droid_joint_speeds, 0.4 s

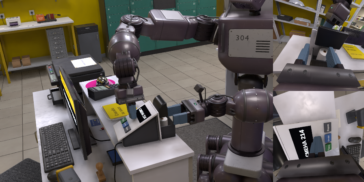R joints 88 69 -93 80 -72 60 -18, 695 -349 99, 19 18 -97, 67 -74 0, 0. L joints 64 16 -68 84 -24 -24 89, 628 -216 83, 61 -79 -4, -79 -61 7, 51. Torso joints 275. Camera 1548 104 585, -83 -42 -38, -42 91 -8

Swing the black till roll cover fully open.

[0.00, 0.00, 0.00, 0.00, 0.00, 0.00, 0.00, 1.00, 0.72, 0.16, -0.63, 0.14, 1.10, -0.29, -0.16, 0.53, -0.001]
